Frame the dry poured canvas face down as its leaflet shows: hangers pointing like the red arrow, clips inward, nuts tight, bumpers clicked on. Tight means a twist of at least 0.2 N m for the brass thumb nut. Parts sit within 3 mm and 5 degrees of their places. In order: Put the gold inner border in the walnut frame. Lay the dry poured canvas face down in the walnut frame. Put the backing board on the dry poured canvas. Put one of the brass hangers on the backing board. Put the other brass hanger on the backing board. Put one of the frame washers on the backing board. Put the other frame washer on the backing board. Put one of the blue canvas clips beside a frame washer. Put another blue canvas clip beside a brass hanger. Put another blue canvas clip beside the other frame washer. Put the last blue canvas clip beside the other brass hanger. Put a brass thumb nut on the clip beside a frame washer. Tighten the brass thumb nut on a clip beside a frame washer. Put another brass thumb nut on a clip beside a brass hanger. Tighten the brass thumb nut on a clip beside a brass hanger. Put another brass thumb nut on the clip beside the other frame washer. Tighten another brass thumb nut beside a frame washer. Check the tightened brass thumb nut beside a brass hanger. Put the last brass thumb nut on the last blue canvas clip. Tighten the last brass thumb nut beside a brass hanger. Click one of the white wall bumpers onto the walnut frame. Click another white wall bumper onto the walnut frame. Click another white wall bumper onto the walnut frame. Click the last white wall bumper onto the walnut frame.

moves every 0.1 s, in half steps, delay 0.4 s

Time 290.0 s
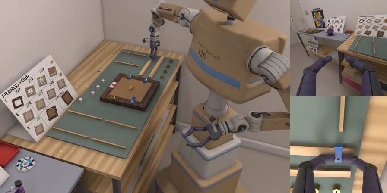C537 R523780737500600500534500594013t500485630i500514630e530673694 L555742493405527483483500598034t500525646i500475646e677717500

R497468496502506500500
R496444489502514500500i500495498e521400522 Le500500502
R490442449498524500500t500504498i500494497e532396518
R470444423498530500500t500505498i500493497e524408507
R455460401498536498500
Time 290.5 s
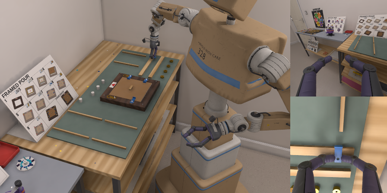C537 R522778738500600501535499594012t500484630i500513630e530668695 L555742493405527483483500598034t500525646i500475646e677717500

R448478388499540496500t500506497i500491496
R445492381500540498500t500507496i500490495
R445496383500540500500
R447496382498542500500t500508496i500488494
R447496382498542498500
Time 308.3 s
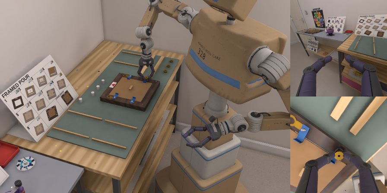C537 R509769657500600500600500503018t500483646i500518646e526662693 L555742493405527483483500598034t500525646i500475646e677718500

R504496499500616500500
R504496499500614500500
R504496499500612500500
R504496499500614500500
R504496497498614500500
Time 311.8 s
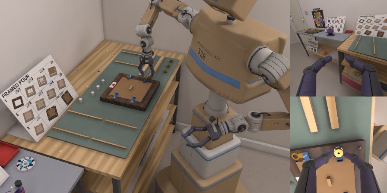C537 R509766656500600500591500458028t500477646i500522646e526660693 L555742493405527483483500598034t500525646i500475646e677717500

R502498500500382500500
R502496498500382502500
R502496498500382502500
R502500500500380500500
R502504500500386500500
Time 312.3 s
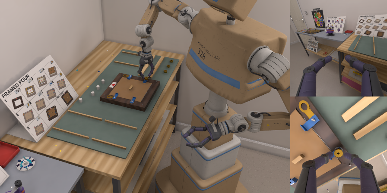C537 R509766657501600500571500570028t500477646i500522646e526660693 L555742493405527483483500598034t500525646i500475646e677717500

R502508500500412500500
R502512500500446500500
R502508498500474500500
hold
hold
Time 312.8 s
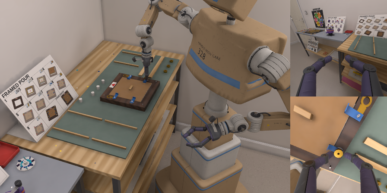C537 R509767657500600500474500597028t500477646i500522646e526661693 L555742493405527483483500598034t500525646i500475646e677717500

Rt500505500i500496500
hold
Rt500505500
Rt500501500i500496500
Rt500504499i500495499
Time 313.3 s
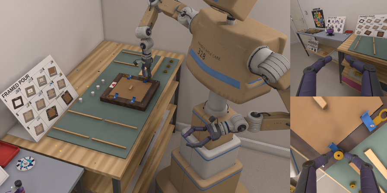C537 R509769656500600500458500591028t500477646i500522646e525662693 L555742493405527483483500598034t500525646i500475646e677717500

Rt500510496i500486495
Rt500517493i500478490
Rt500518492i500477489
R502496500500502500500i500476490
R502496500500516500500
R502496500500538502500
R502496500500572502500
R502496500500602500500
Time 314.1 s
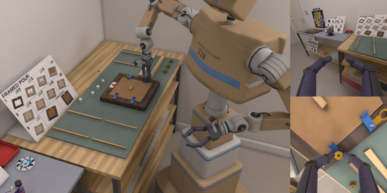C537 R509769656500600500458500591018t500483646i500517646e525662693 L555742493405527483483500598034t500525646i500475646e677717500

R502496500500616500500
R502496500500620500500
R504496499500620500500
R504496499500620500500
R504496499500620500500
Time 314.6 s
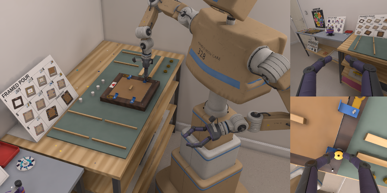C537 R509769656500600500518500598018t500483646i500517646e525662693 L555742493405527483483500598034t500525646i500475646e677717500

R502496500500620500500
R502496498500620500500
R502496498500620502500
R502496498500620502500
R502496498500620500500
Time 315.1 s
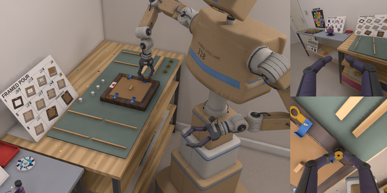C537 R509769656500600500596500527018t500482646i500517646e525661693 L554742493405527483483500598034t500525646i500475646e677717500

R502496498500620500500
R502496498500620500500
R502496498500620500500
R502496500498620500500
R502496500500622502500
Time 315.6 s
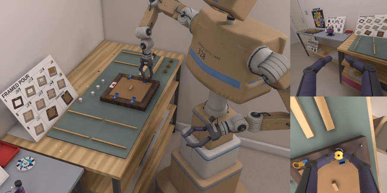C537 R509769656500600500558500419018t500483646i500517646e525662693 L555742493405527483483500598034t500525646i500475646e677717500

R502496500500618502500
R500496500500622500500
R500496500500620500500
R500496500500622500500
R502496500500622500500
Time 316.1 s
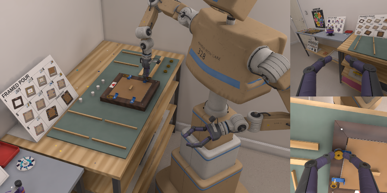C537 R509769656500600500453500412018t500483646i500517646e525661693 L555742493405527483483500598034t500525646i500475646e677717500

R502496500500618502500
R502496500500612502500t500513495i500482492
R502496500500574500500t500505499i500494498
R502494500t500499500i500501500
R502486500500490500500t500497500i500503500
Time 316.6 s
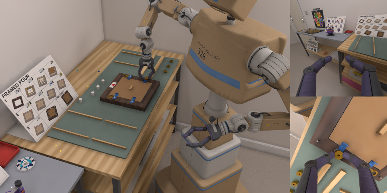C537 R509769656500600500400500492018t500482646i500517646e525662692 L555742493405527483483500598034t500525646i500475646e677717500

R502478500500464500500t500497499i500503500
R502482500500430500500
R502492498500400500500i500502500
R502498500500386500500t500499500
R502498500500382500500i500501500
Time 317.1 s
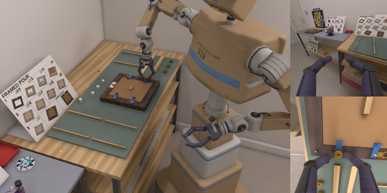C537 R509767657500600500403500523024t500479646i500520646e525660693 L555742493405527483483500598034t500525646i500475646e677717500

R504496497500382500500i500501500
R504496497500382500500
R502496500500382500500
R502498500500380500500
R502498500502384500500
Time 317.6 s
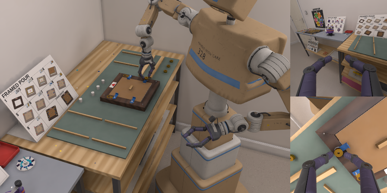C537 R509767656500600500429500429027t500478645i500522646e526659693 L555742493405527483483500598034t500525646i500475646e677717500

R502498498502380500500
R504496497500382500500
R504496499500382500500e505502503 Le500500500
R502496500500382500500
R500498500500380500500
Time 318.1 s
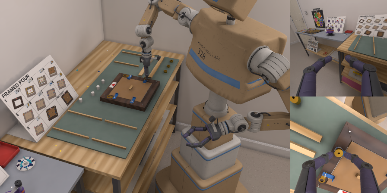C537 R509767656500600500519500402028t500478645i500522646e525660693 L555742493405527483483500598034t500525646i500475646e677717500

R504498501500380500500
R504496499500380500500
R504496497500380502500
R502498498500380502500
R500498500500384500500
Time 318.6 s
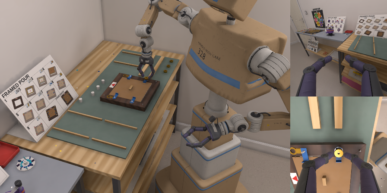C537 R509767657500600500596500472028t500478645i500522646e526660693 L555742493405527483483500598034t500525646i500475646e677717500

R502496500500382500500
R502496500500380500500
R502498500500380500500
R502500500500382500500
R502502500500388500500
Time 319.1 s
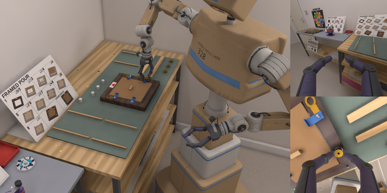C537 R509767656500600500561500579028t500478645i500522646e526660693 L555742493405527483483500598034t500525646i500475646e677717500

R502508498500414502500
R502512498500446502500
R502508500500474500500
R502500500500492500500
hold
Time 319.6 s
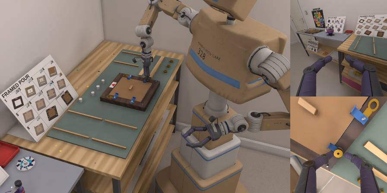C537 R509767657500600500471500596028t500478645i500522646e526660693 L555742493405527483483500598034t500525646i500475646e677717500

hold
R502498500t500503500i500496500
hold
Rt500503500i500496500
Rt500499500i500498500
Rt500504499i500493498
Rt500510497i500484494
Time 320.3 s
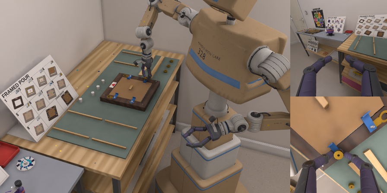C537 R509769656500600500455500589025t500479645i500521646e525661693 L555742493405527483483500598034t500525646i500475646e677717500

Rt500517494i500476489
hold
R502496500500502500500t500517493i500476489
R502496500500516500500
R502496500500538500500
R502496500500572500500
R502496500500602500500
R502496500500616502500
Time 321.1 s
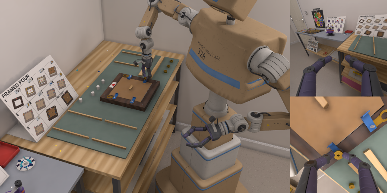C537 R509769656500600500457500590018t500482645i500517646e525661693 L555742493405527483483500598034t500525646i500475646e677717500

R502496500500622502500
R504496499500622500500
R502496500500622500500
R502496498500618500500
R502496498500620500500
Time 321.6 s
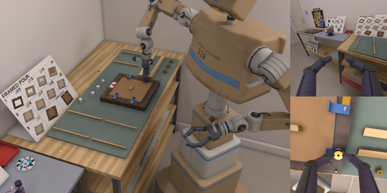C537 R509769657500600500546500589018t500482645i500517646e525661693 L555742493405527483483500598034t500525646i500475646e677717500

R502496498500622500500
R502496498500620500500
R502496498500622500500
R502496500500622500500
R502496500500620500500
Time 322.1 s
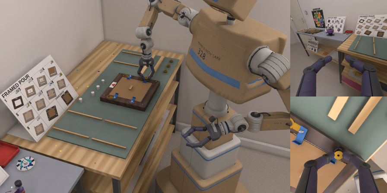C537 R509769656500600500600500509018t500482645i500517646e525661693 L555742493405527483483500598034t500525646i500475646e677717500

R502496500500622500500
R502496500500624500500
R502496500500620502500
R502496500500622502500
R502496500500620500500
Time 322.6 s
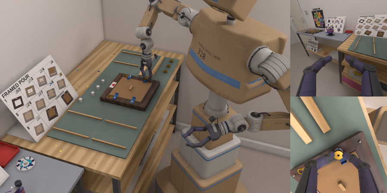C537 R509770656500600500541500409018t500482645i500517646e525661692 L555742493405527483483500598034t500525646i500475646e677717500

R502496500498620500500
R502496500498622500500
R502496500500620500500
R502496500500622500500
R502496500500620500500
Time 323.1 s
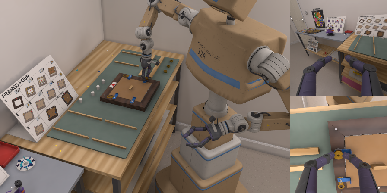C537 R509770656500600500436500423018t500482645i500517646e525661692 L555742493405527483483500598034t500525646i500475646e677717500

R502496500500612500500t500512495i500482493
R502496500500574500500t500504499i500494498
R502494500t500499500i500501500
R502484500500490502500t500497500i500503500
R502478500500464502500
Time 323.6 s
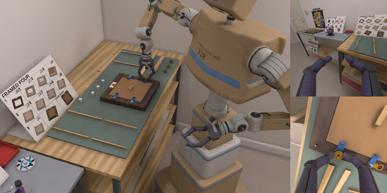C537 R509770656500600500402500521018t500482645i500517646e525661692 L555742493405527483483500598034t500525646i500475646e677717500

R502482500500428500500
R504492497500398500500t500499500i500502500
R504498499500384500500t500499500i500502500
R502498500502384500500i500502500
R502496500502382500500
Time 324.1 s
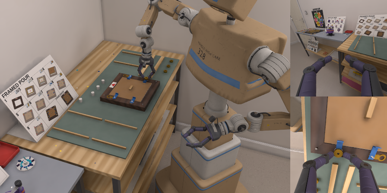C537 R509767656500600500401500516024t500479645i500520646e525660693 L555742493405527483483500598034t500525646i500475646e677717500

R502496498500382500500t500499500
R502496498500382500500
R502498500500382500500
R504498499500380500500
R502496500502382500500
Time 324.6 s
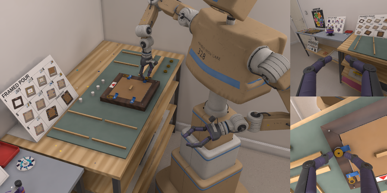C537 R509767656500600500448500415027t500478645i500522646e525659693 L555742493405527483483500598034t500525646i500475646e677717500

R502496500502380500500
R504498499500382500500
R504498499500382500500
R502496500500382500500
R502496498500384500500
